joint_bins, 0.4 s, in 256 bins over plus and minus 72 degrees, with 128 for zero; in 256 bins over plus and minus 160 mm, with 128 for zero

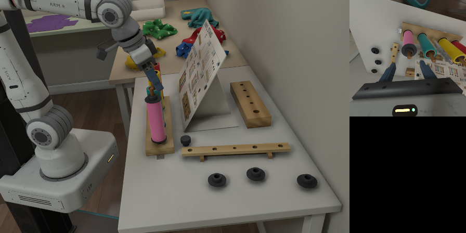R joints -8 -17 120 10 60 -33, 404 81 240, 27 19 -94, -60 80 -1, 66. Torso joints 332. Camera 734 -673 623, -30 80 -53, 95 29 -9

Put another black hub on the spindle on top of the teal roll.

133 159 112 120 124 135 153 128
